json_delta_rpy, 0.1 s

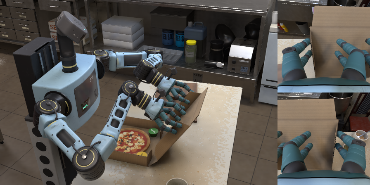R 538 -80 222, 86 6 -50, 5 -100 -3, 63, tips 19 -40 131, 19 39 131, -19 39 131, -19 -40 131. L 537 80 222, 86 -5 -51, -5 -100 3, 63, tips 19 40 131, 19 -39 131, -19 -39 131, -19 40 131. Base. Camera 762 -1072 961, -30 80 -51, 94 33 -5

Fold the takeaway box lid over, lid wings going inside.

{"right": {"position": {"x": 5.6, "y": 0.9, "z": 0.9}, "grip": 0.43}, "left": {"position": {"x": 5.4, "y": 0.7, "z": 1.0}, "grip": 0.43}, "base": {"forward": -5.8, "left": -0.2, "turn_left": 0.0}}
